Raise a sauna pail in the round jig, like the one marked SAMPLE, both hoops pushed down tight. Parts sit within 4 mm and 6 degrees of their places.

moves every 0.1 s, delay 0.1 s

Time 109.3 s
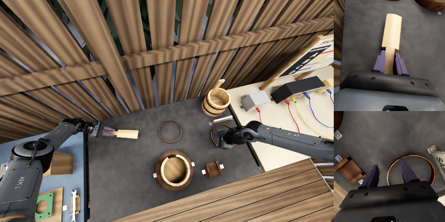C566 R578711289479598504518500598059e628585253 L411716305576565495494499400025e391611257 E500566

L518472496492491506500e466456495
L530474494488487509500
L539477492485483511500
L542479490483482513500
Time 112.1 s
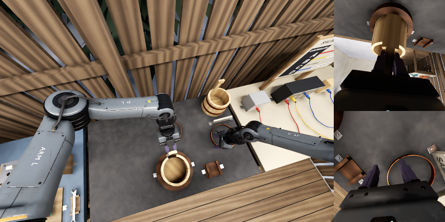C566 R578710289479598504518500598059e628585253 L507672268515581443597500526025e432582287 E500566

L501501498
hold
L500500500
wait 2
L500500499
L500502498
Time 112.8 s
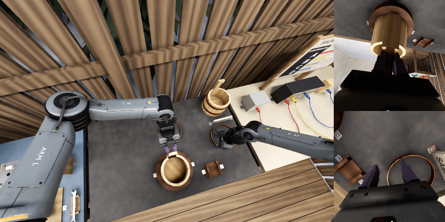C566 R578711289479598504518500598059e628585253 L507673267515581443597500526025e433583287 E500566

L501504497499500500500
L501505497
L501507497
L500509498
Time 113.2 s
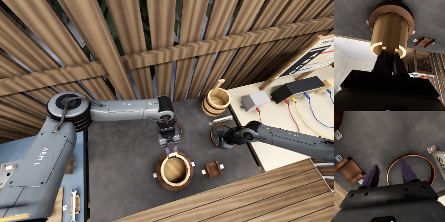C566 R578710289479598504518500598059e628585253 L507674266515580442597500526025e433584286 E500566

L500509499
L500507500
L500505500
L500504500500500500531
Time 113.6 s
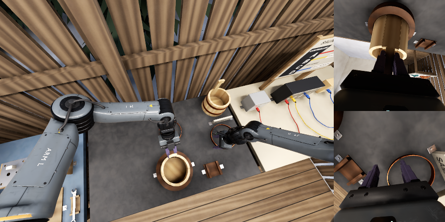C566 R578711289479598504518500598059e628585253 L507678266515580442597500526025e434586286 E500566

hold
hold
hold
hold
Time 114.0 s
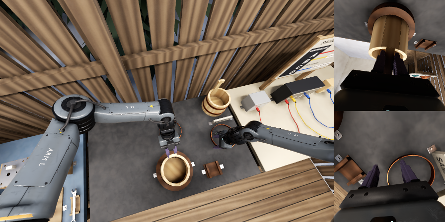C566 R578711289479598504518500598059e628585253 L507679266515580442597500526033e434587286 E500566

hold
hold
L499499503
L498497507
